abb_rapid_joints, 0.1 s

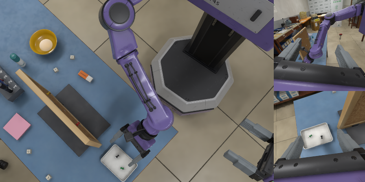R joints 84 7 65 74 15 80 83, 647 -25 872, 72 -18 -67, -25 -97 0, 93. L joints 141 77 32 109 29 -75 82, 452 201 1177, 1 -100 -7, -95 1 -32, 94. Torso joints 788. Camera 639 18 1871, -19 -13 -97, -59 80 1
T_ROB_R: MoveAbsJ [83.7,6.9,65.2,73.9,15.0,79.9,83.3], vmax, fine, tool0;
T_ROB_R: g_MoveTo 92.8;
T_ROB_L: MoveAbsJ [141.2,76.9,31.5,108.9,29.0,-74.6,81.9], vmax, fine, tool0;
T_ROB_L: g_MoveTo 94.0;
Set_torso [788.0];

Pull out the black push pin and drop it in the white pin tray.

T_ROB_R: MoveAbsJ [89.5,9.0,65.6,82.8,16.4,86.2,82.2], vmax, fine, tool0;
T_ROB_R: g_MoveTo 94.0;
